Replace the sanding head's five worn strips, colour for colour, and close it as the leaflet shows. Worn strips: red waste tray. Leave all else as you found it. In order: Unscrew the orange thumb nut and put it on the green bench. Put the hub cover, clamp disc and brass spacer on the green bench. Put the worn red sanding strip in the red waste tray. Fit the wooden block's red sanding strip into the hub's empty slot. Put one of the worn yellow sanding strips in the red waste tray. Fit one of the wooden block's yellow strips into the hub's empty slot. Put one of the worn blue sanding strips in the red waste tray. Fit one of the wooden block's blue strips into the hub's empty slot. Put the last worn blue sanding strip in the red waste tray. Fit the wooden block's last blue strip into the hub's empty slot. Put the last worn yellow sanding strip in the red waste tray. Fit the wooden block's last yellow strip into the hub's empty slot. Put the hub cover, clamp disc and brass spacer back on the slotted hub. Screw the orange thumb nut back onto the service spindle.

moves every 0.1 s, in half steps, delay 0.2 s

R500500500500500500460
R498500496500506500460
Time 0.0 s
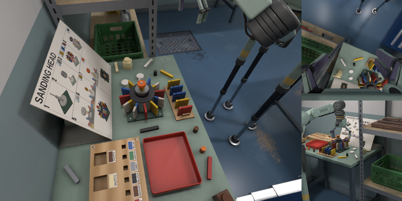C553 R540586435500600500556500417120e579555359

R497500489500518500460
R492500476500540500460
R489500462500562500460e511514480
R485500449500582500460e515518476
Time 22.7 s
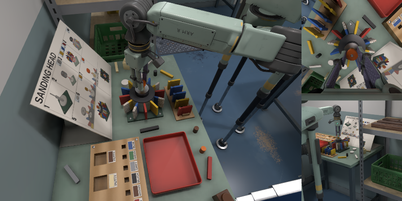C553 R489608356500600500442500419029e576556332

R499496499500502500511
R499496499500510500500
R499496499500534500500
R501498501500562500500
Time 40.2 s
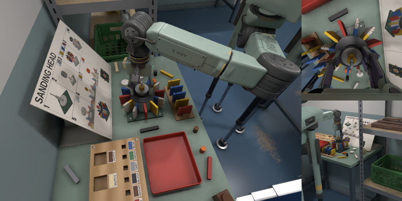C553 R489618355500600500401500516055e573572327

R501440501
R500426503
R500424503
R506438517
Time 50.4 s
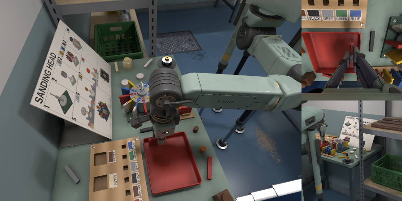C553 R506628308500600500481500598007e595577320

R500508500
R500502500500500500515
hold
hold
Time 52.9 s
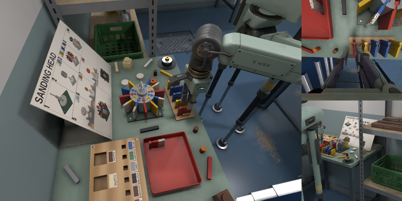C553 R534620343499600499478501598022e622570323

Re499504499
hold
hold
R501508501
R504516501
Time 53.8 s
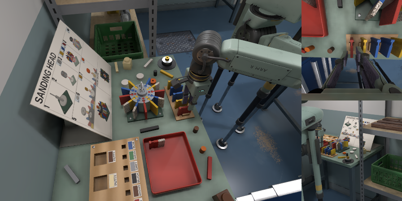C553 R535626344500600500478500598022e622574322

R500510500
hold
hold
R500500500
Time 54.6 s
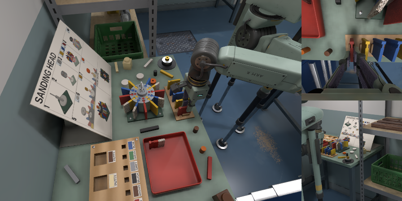C553 R535630344500600500478500598007e622575322

R500488500
R500472500
R496444502500496500500
R489422506500490497500
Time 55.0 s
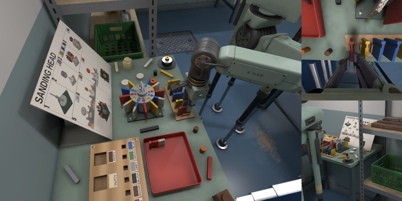C553 R535628344500600500478500598007e622574322

R469414518500474497500
R448418531500456500500
R430434544500440500500
R418452551500428500500e406462512
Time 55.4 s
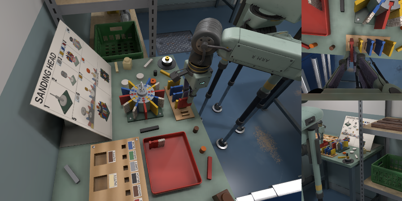C553 R530613346500600500465500594007e615563324

R412470554500420500500e396488508
R408480556500416503500e393496511
R407486557499416501500e394490521
R409490557499418501500e399496525
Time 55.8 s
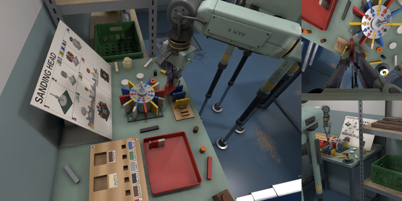C553 R513603357501600500423500563007e594557327

R411498556499418501500e403496532
R415506552500422503500e409508529
R429518543500436503500e427514524
R450530529501454501500
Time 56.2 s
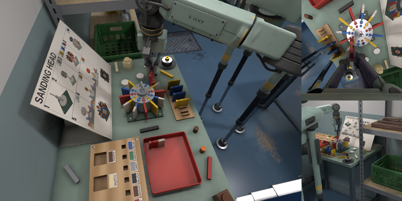C553 R494602368501600500400501509007e573556333

R474534516501474501500
R489530506
R499518499499498501500
hold
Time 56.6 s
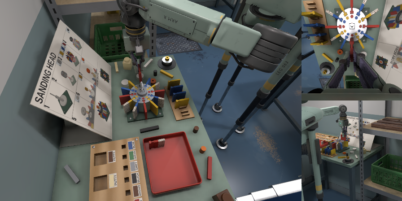C553 R485607374500600500402500481007e566559335

hold
R500500500
hold
R499502501
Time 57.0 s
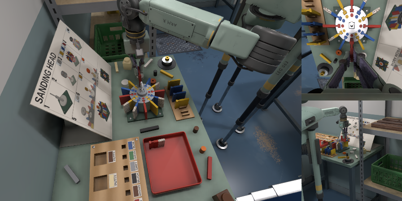C553 R485609374500600500402500481007e566559335

R500504503
R499508501
R500508500
R500508500
R500508500
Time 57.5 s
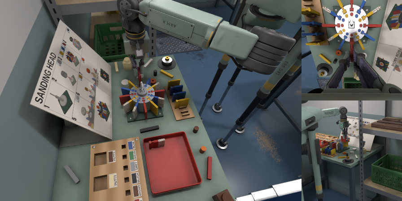C553 R485610374500600500402500481007e566559335

R500510500
R500510500
hold
hold
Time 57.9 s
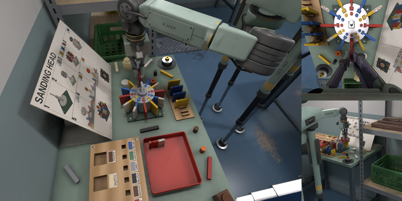C553 R485612374500600500402500481007e566560335

hold
R500514500
R500530500
R500546500
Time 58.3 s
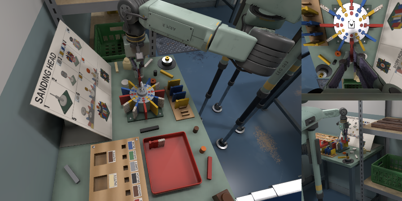C553 R485613374500600500402500481007e566560335

R500552500
R500544500
R500530500
R500514500
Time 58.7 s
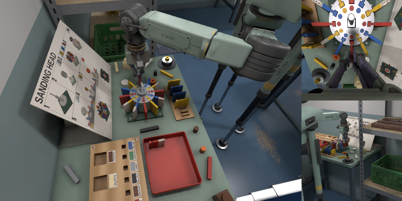C553 R485623374500600500402500481007e565564333

R500506500500500500515
R500502500
hold
hold
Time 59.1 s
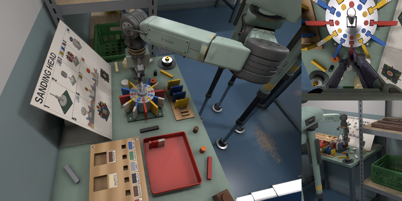C553 R485625374500600499402500481013e565565333

hold
hold
R500498500
R500488500
R500474500
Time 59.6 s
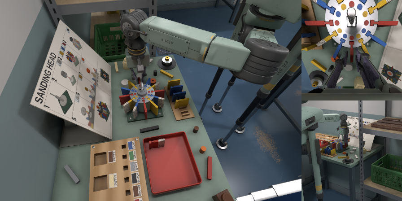C553 R485625374500600500402500481022e565565333

R501462499500502500500
R504458498500508500500
R515464495500526500500
R529474489500548500500e522508485
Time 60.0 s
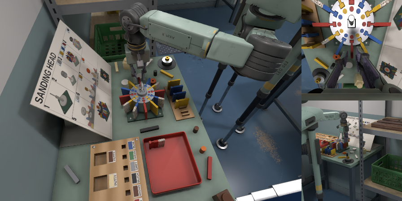C553 R485618374500600500401500483022e566562334

R543486483500574500500
R552494480501590499500
R555500480501592499500
R552506483500588500500
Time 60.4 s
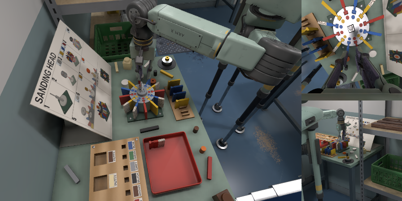C553 R494614371500600500405500531022e573565329

R541516486499570499500
R525524491499546499500
R513534495501524499500
R504540498
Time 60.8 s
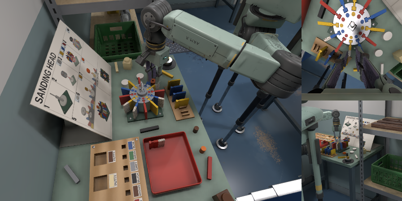C553 R502617368500600500432500573022e580570325

R500536500
R500528500
R500516500
hold
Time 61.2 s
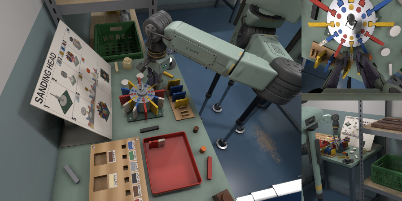C553 R503624368500600500435500576022e581574324

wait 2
R500498500500500500478
hold
R500500500
hold
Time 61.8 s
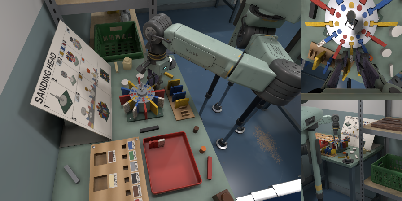C553 R503625368500600500434500576021e581575324

hold
hold
hold
hold
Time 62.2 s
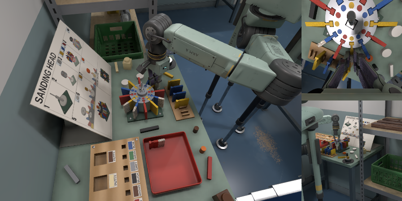C553 R503625368500600500434500575008e581575324

R500494500
R500482500
R500462500e497490503
R500444500
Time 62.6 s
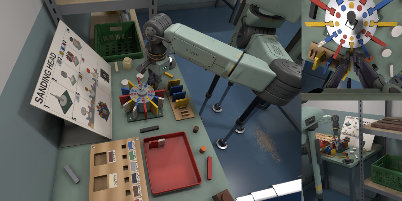C553 R503624368500600501434500575007e581574324

R500436500
R500436500
R504448487499504499500
R511466466500508500500
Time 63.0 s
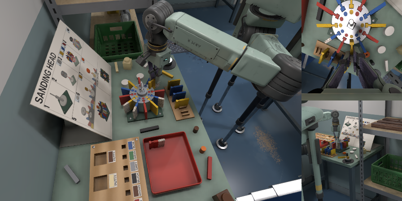C553 R503612368500600500434500576007e580569325

R520484442500514500500e544490492
R528498416500522500500e562486490
R532508403500526500500e563504486
R533512399500526500500e559518484
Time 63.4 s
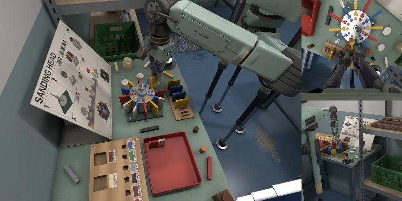C553 R506606359500600500441500580007e588566324

R533514396499526501500e563502491
R534512400497526500500e556496496
R534512397497528500500e547508495
R533514399500528500500e539518493
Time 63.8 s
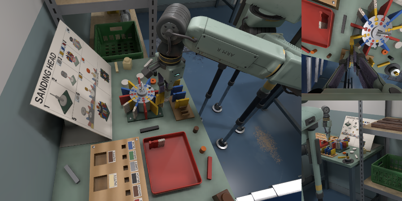C553 R513609338500600500457499590007e601567322

R530518405500524500500e538498501
R528522416499522499500e531496502
R521526440497516500500e520504500
R511528469499508501500
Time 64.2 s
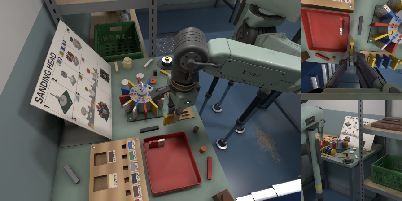C553 R520612318500600501474499597007e608569322

R503522491
R500512500
hold
hold
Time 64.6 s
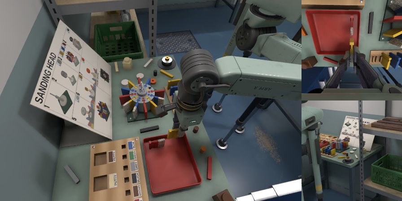C553 R522617312500600500480500598007e610571321

R500508500500502500500
R500520500
R503538500
R503550500
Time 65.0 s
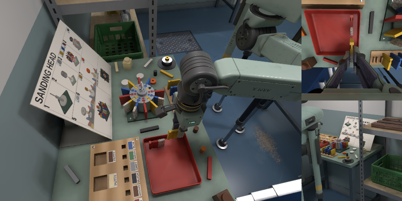C553 R522619312500600500481500598007e610572321

R504552501
R501540501
R500528500
R500518500
